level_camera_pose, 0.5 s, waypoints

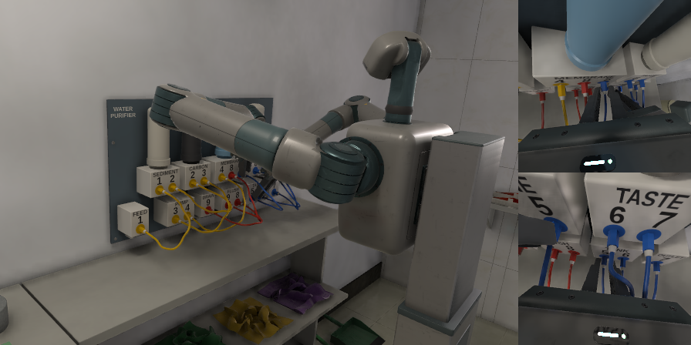R 26 467 1497, -47 81 35, 67 6 74, 21. L -29 360 1436, -6 80 59, 60 -44 66, 21. Camera 590, 2 25 97, 100 -6 0
R507617624453581535567506574021 L493590609494580559560456566021

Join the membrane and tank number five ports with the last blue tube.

R517588620455583534567506574021 L494582600492582556561460568021
